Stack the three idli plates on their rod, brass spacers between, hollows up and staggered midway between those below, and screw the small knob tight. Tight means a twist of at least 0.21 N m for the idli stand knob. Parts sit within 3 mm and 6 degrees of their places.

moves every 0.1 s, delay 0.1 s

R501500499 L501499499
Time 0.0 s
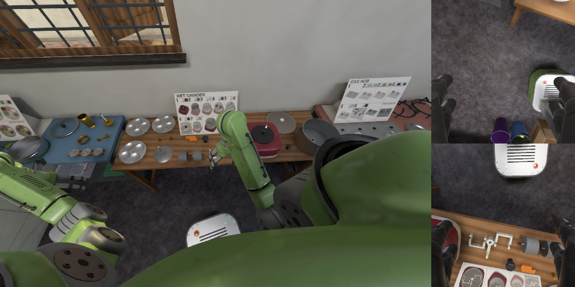C558 R506648321500600500405500470126t518426647i518574647m482574647r482426647e538613257 L331658291500600500595500530126t518574647i518426647m482426647r482574647e395621256

B502502500
B506508498
L501499500 B511516496
B517524495
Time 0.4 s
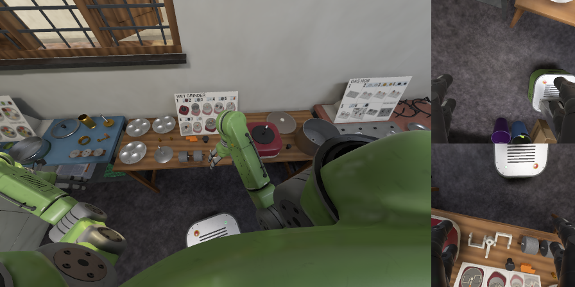C558 R506648322500600500405500470126t518426647i518574647m482574647r482426647e537613257 L330657291500600500595500530126t518574647i518426647m482426647r482574647e394621256

B524531494
B529538492
B533544490
B537549489
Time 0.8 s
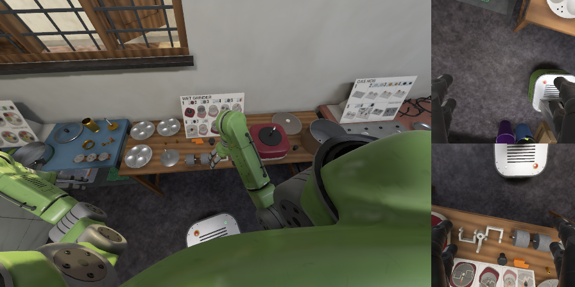C558 R506648321500600500405500470126t518426647i518574647m482574647r482426647e538613257 L331657291500600500595500530126t518574647i518426647m482426647r482574647e394621256

B540552489
B542555488
B544557487
B544558487
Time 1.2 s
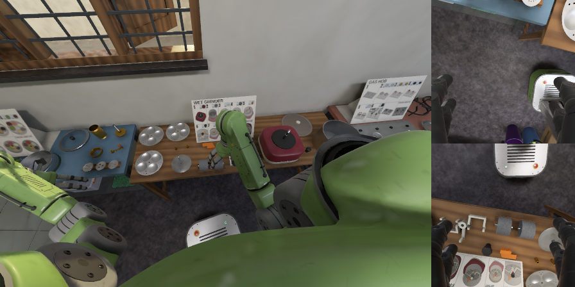C558 R506648321500600500405500470126t518426647i518574647m482574647r482426647e541613256 L331657291500600500595500530126t518574647i518426647m482426647r482574647e398620254

B544558488
B542556488
R502499499 B540553489
B537549489
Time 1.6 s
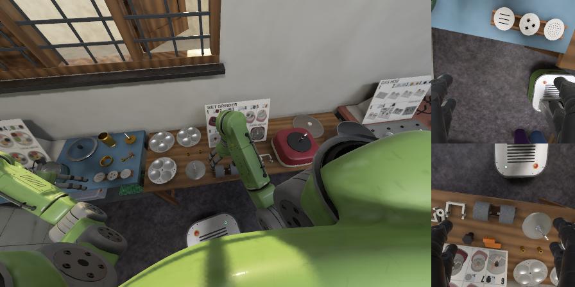C558 R507648321500600500405500470126t518426647i518574647m482574647r482426647e542613256 L331658291500600500595500530126t518574647i518426647m482426647r482574647e399620254

B533544490
B528538492
B524532494
B518524495
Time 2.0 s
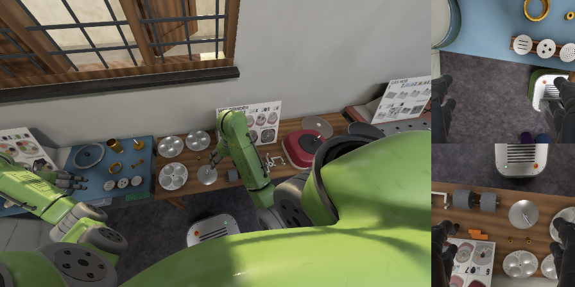C558 R507648321500600500405500470126t518426647i518574647m482574647r482426647e541613255 L332658291500600500595500530126t518574647i518426647m482426647r482574647e398621254

B512516496
B506508498
hold
hold
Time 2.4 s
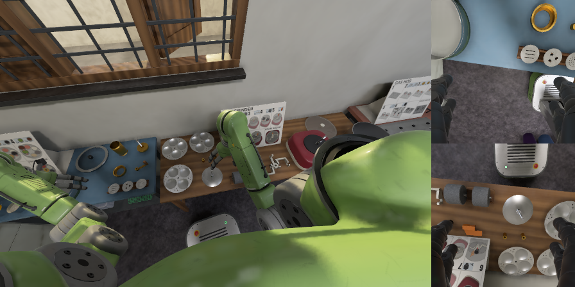C558 R508648321500600500405500470126t518426647i518574647m482574647r482426647e540613256 L332658291500600500595500530126t518574647i518426647m482426647r482574647e397621255

hold
hold
hold
hold
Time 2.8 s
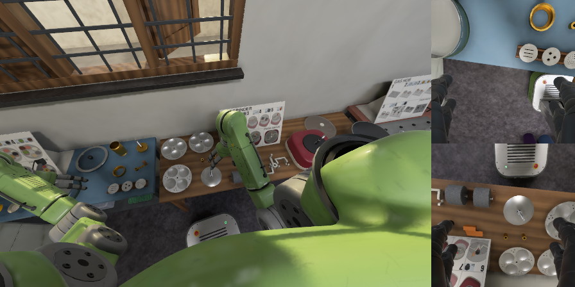C558 R506648321500600500405500470126t518426647i518574647m482574647r482426647e537613257 L331657291500600500595500530126t518574647i518426647m482426647r482574647e394620256

hold
hold
hold
R502501499 L502499499
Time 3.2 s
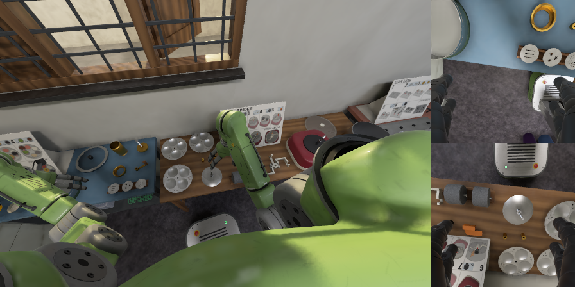C558 R507648321500600500405500470126t518426647i518574647m482574647r482426647e539613257 L331658291500600500595500530126t518574647i518426647m482426647r482574647e395620256

R501505499e500505501 L501504499e499505501
R501512500e500512501 L501512500e499512501
R501520500e500520501 L501520500e500519500
R501526500e500526500 L501525500e501523500
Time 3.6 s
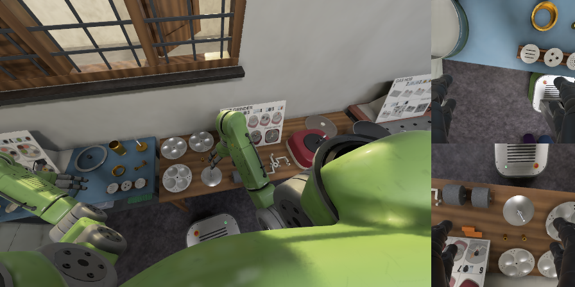C558 R506648321500600500405500470126t518426647i518574647m482574647r482426647e538612257 L331658291500600500595500530126t518574647i518426647m482426647r482574647e394620256

R501527499e500527500 L501526499e500525500
R502525499e500525500 L502524499e500525500
R502523499e500524500 L501522499e500524500
R502523499e500523501 L502522499e500524500
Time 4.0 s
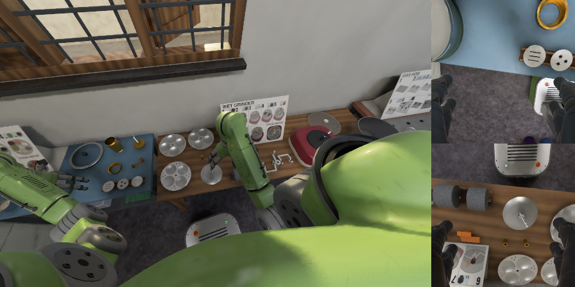C558 R506649321500600500405500470126t518426647i518574647m482574647r482426647e538614257 L331659291500600500595500530126t518574647i518426647m482426647r482574647e395621256

R501523499e500523501 L501522499e499523500
R501523499e500523501 L501522500e500523501
R501521500e500522501 L501520500e499522501
R501516500e500517501 L501515499e499520501
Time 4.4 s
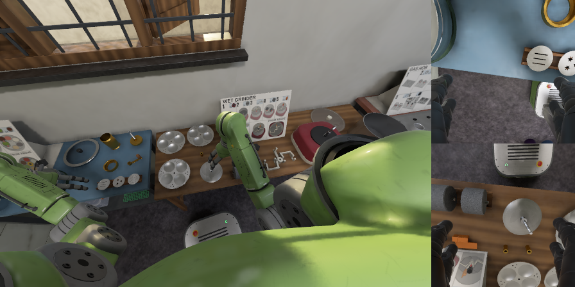C558 R506649321500600500405500470126t518426647i518574647m482574647r482426647e538613257 L331659291500600500595500530126t518574647i518426647m482426647r482574647e395620256

R501508499e500510501 L501507499
hold
hold
hold
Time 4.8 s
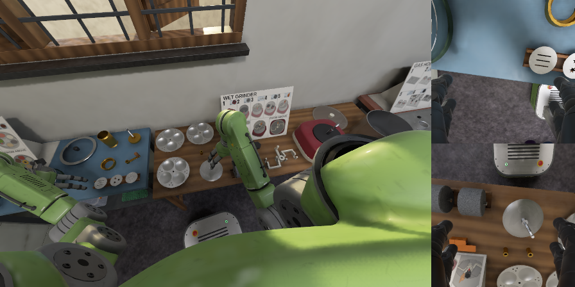C558 R506648321500600500405500470126t518426647i518574647m482574647r482426647e538613257 L331658291500600500595500530126t518574647i518426647m482426647r482574647e394621256

hold
R493503502500497501500t500504500i500496500m500496500r500504500 L514502501500508501500t500496500i500504500m500504500r500496500
R484506505500493502500t500509500i500491500m500491500r500509500 L529504503500518502500t500490500i500510500m500510500r500490500
R476509507499489503500t500512500i500489500m500489500r500511500 L543507506500526503500t500488500i500512500m500512500r500488500
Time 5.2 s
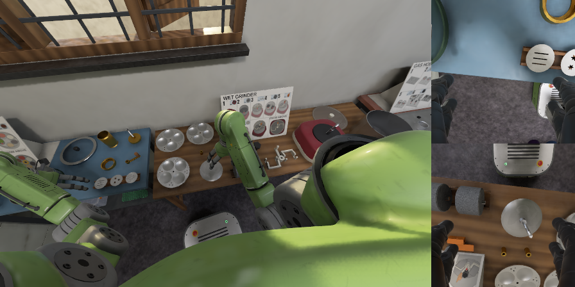C558 R504649322500600500406500467126t518429647i518571647m482571647r482429647e538613258 L334659292499600500597501523126t518571647i518429647m482429647r482571647e396622256

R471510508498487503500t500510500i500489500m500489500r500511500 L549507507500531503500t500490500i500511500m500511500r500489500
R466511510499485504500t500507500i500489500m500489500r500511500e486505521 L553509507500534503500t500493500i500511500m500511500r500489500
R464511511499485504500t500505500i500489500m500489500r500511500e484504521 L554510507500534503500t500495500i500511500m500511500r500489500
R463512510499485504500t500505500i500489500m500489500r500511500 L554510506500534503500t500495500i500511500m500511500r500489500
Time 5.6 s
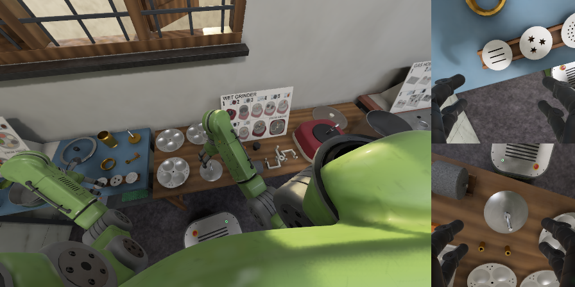C558 R491654326496600497414495450099t518442647i518556647m482556647r482444647e533616265 L354662294494600502598506479098t518558647i518444647m482444647r482556647e411630251

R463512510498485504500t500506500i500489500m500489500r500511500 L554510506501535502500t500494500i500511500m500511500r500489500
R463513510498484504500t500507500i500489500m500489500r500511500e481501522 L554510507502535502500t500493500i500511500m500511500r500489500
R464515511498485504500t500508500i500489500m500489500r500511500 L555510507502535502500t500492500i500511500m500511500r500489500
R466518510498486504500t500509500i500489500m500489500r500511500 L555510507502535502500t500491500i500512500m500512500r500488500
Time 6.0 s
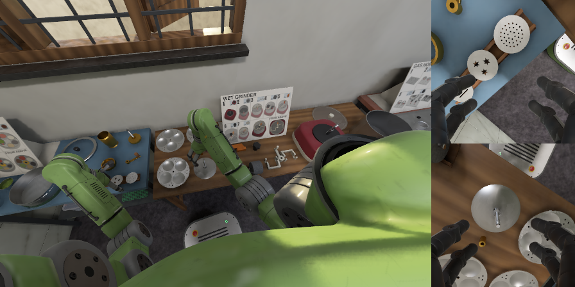C558 R476659330494599492427490432077t518450647i518543647m482543647r482457647e525617275 L375666297491599507576511436076t518550647i518458647m482458647r482542647e428636244

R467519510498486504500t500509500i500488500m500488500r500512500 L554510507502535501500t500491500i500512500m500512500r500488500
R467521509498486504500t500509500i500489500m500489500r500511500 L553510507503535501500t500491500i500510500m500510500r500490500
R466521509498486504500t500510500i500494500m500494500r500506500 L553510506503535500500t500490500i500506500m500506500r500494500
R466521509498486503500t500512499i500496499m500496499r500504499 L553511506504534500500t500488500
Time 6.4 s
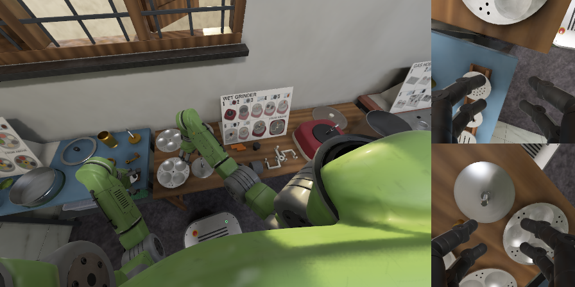C558 R460669335492599486444484418050t518463647i518529647m482529647r482471647e514619286 L400671301494599515530516406049t518537647i518471647m482471647r482529647e441640231

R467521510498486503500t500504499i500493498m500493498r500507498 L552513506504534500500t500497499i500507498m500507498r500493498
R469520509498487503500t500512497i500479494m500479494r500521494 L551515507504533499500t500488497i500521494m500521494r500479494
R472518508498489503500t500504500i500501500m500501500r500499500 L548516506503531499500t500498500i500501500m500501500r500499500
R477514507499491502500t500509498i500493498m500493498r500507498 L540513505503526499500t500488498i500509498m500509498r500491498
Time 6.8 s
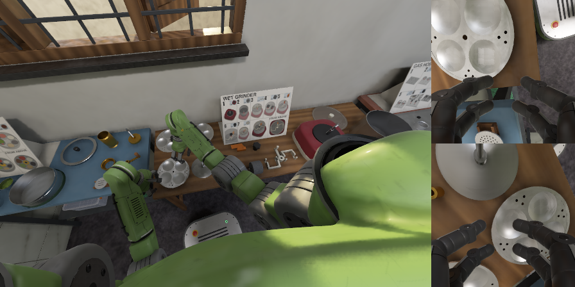C558 R446677339493598480461479410026t518475645i518516644m482516644r482484644e504616295 L421677303502598520485520403026t518526645i518484644m482484644r482516644e445641223

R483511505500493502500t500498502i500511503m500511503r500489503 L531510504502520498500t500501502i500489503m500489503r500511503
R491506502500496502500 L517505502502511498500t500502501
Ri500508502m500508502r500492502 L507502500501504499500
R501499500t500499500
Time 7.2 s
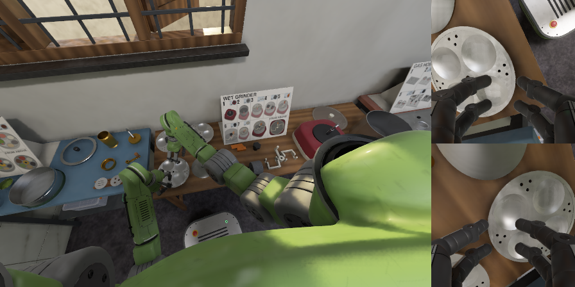C558 R442680340493597478467477408036t518474647i518525647m482525647r482475646e500615298 L429680304507598521468522408034t518526647i518475647m482475647r482525647e445641221

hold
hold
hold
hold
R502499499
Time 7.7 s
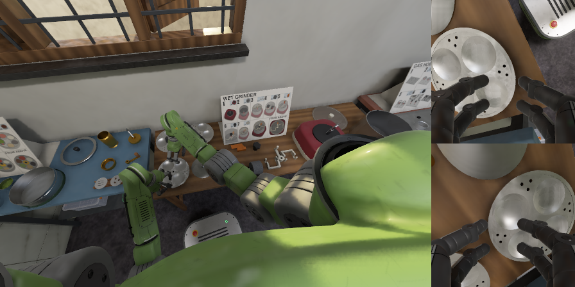C558 R442680340492597479467477408038t518473647i518527647m482527647r482473647e500615298 L429680304508598521468522408037t518527647i518473647m482473647r482527647e445641221

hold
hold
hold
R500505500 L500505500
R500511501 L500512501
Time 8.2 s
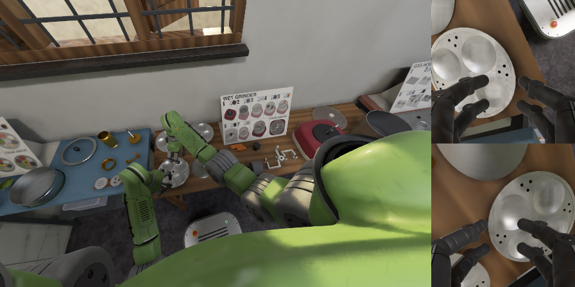C558 R442680340492597479467477408038t518473647i518527647m482527647r482473647e500615298 L429680304508598521468522408037t518527647i518473647m482473647r482527647e445641221

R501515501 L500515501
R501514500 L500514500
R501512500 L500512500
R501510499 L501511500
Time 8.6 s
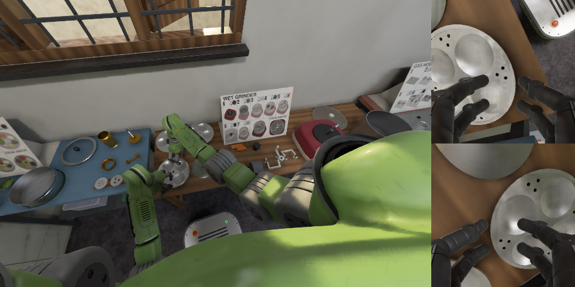C558 R442685341492597478467477408038t518473647i518527647m482527647r482473647e500616298 L429685305508598521467522408037t518527647i518473647m482473647r482527647e446642220

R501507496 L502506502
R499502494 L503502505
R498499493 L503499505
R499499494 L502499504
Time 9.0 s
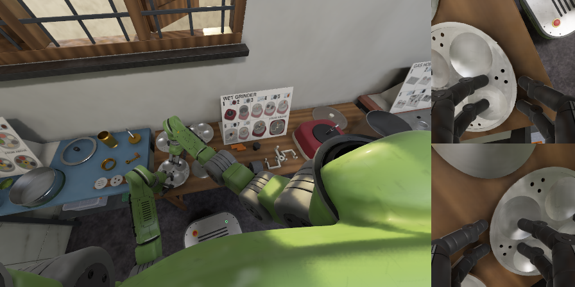C558 R441688340492597479467477408038t518473647i518527647m482527647r482473647e499617297 L429688307508598521468522408037t518527647i518473647m482473647r482527647e445642221

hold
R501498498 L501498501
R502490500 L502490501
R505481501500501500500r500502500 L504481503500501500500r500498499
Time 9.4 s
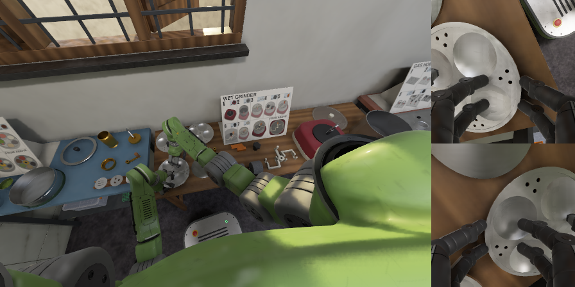C558 R441688339492597479467478408039t518472647i518527647m482527647r482471647e500618297 L429688307508598521468522408039t518528647i518473647m482473647r482528647e445642221

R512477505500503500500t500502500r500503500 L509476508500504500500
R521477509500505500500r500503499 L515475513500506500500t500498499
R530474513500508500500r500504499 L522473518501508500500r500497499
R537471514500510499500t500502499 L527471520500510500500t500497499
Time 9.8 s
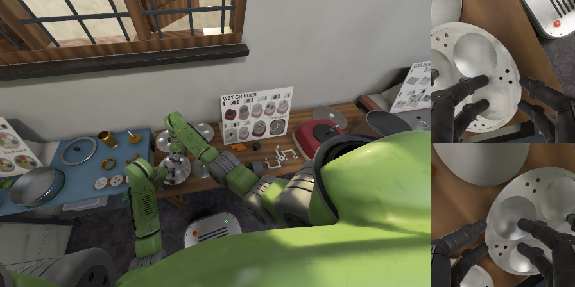C558 R446680341491598480464478409039t518472647i518527647m482527647r482471647e503617296 L433680310508598520464522410039t518528647i518473647m482473647r482529647e444642226

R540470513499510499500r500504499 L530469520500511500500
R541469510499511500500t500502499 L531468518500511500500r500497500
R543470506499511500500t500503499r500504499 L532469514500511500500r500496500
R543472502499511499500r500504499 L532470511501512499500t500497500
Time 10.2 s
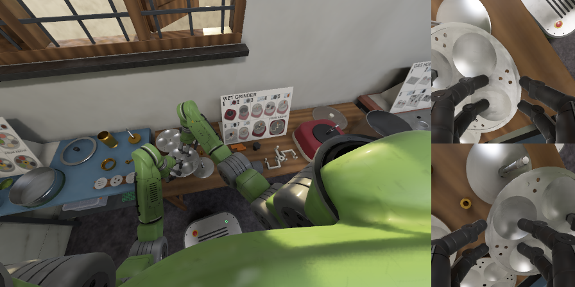C558 R461668346488598481451478416039t518472647i518527647m482527647r482472647e512616295 L444669317511598519451522416038t518528646i518473647m482473647r482528647e442639236

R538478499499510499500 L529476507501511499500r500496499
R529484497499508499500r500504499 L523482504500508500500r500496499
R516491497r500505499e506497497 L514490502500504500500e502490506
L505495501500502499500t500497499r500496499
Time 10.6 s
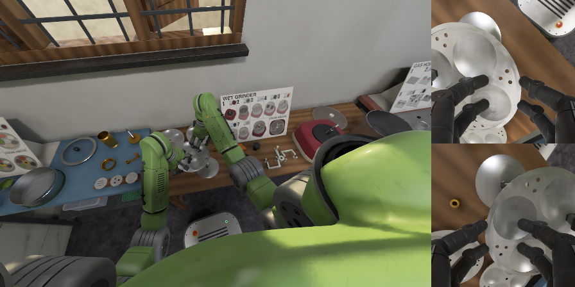C558 R476659347485598483439478424038t518473646i518527647m482527647r482472646e520614291 L455659321513598517440522423038t518528647i518473647m482473647r482528647e443635243

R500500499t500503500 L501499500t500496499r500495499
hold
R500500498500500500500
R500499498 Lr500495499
